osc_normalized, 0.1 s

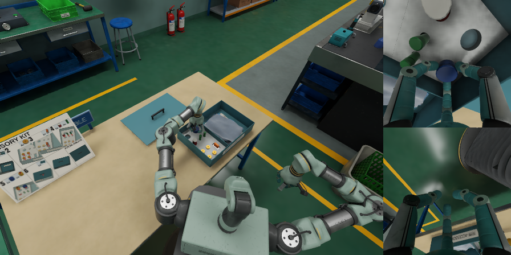R 330 -282 149, 0 0 -100, 1 100 0, 27, tips 0 -21 146, 19 11 147, -19 11 147. L 652 225 44, 4 0 -100, -55 84 -3, 39, tips 0 26 147, 24 -14 146, -25 -15 146. Base. Camera -182 113 1062, 63 11 -77, 23 -97 5

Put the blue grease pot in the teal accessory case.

[0.000, 0.000, 0.000, 0.000, 0.000, 0.000, 0.62, 0.000, 0.000, 0.000, 0.000, 0.000, 0.000, 0.000, 0.000, 0.000, 0.000, 0.000, -0.004, 0.000, 0.000, 0.000, 0.66, 0.000, 0.000, 0.000, 0.000, 0.000, 0.000, 0.000, 0.000, 0.000, 0.000, 0.000, 0.000]
